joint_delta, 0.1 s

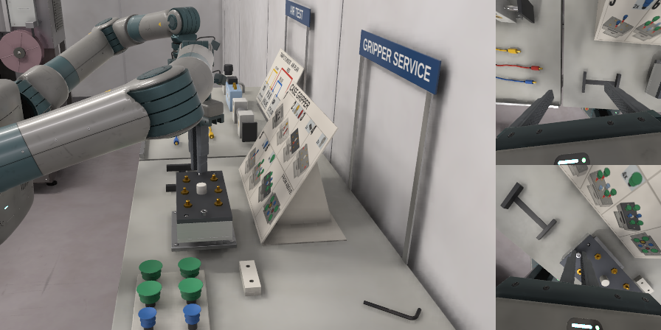R joints 109 2 -90 91 -72 89 -133, 513 122 118, 0 0 -100, 68 -73 0, 12. L joints 130 67 -108 116 -68 101 -114, 467 400 162, -1 0 -100, 30 -95 0, 127. Torso joints 596. Base. Camera 571 -1010 584, 5 92 -38, 100 -5 1

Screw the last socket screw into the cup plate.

R498500498502497498501488 B500500500
